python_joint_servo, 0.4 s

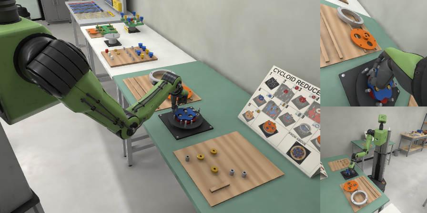R joints 29 -5 77 -69 -7, 642 -105 905, 0 0 -100, 99 14 0, 4, tips 18 33 106, 19 59 108, 7 44 64, -10 43 58. Torso joints 790. Base. Camera -163 -653 1570, 64 52 -56, 64 -77 2
arm.servo_j([0.508, -0.083, 1.341, -1.211, -0.124])
arm.gripper.move(0.004)
arm.move_thumb(0.018, 0.033, 0.106)
arm.move_index(0.019, 0.059, 0.108)
arm.move_middle(0.007, 0.044, 0.064)
arm.move_ring(-0.010, 0.043, 0.058)
torso.move(0.790)
base.move(0.000, 0.000, 0.000)

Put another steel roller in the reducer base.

arm.servo_j([0.503, -0.083, 1.321, -1.188, -0.124])
arm.gripper.move(0.000)
arm.move_thumb(0.017, 0.034, 0.105)
arm.move_index(0.020, 0.054, 0.105)
